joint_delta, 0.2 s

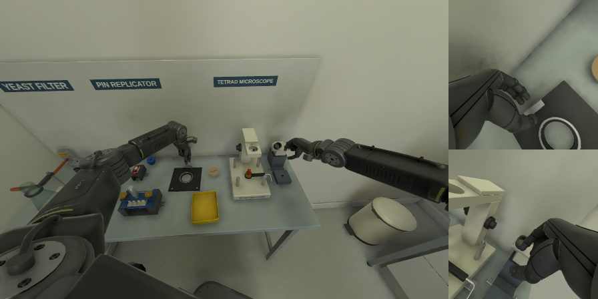R joints 93 37 -113 85 79 -14 34, 645 -83 190, 14 35 -93, 85 44 29, 16, tips 13 19 104, 13 59 105, 5 37 62, -9 34 55, -18 33 50. L joints 61 47 -68 59 68 -72 31, 572 379 54, -45 -15 -88, -83 -29 47, 24, tips 13 -21 104, 20 -58 106, 5 -58 106, -9 -34 55, -18 -33 50. Torso joints 780. Base. Camera 134 27 635, 69 23 -69, 32 -95 0

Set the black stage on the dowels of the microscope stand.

R500500500501499500501501t500500500i499501500m500500500r500500500l501500499 L508479502458497506478499t500499500i500500500m500500500r500500500l500500500 B500500500
